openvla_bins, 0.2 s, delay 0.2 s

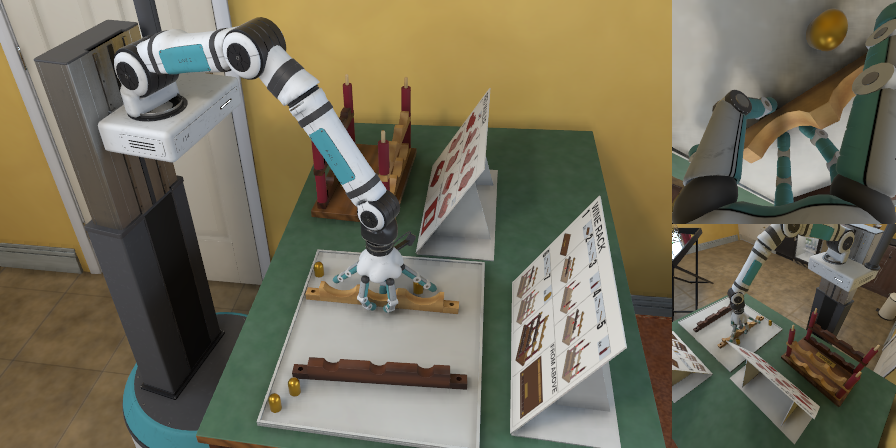R 104 171 1467, 6 80 60, -21 60 -77, 39, tips 0 -27 147, 113 -37 129, 17 22 147, -16 22 146, -111 -36 131. Base. Camera 1043, -7 -80 -60

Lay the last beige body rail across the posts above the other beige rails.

128 128 128 128 128 128 32 128 128 127 128 128 128 127 127 128 131 125 127 128 128 128 128 128 128
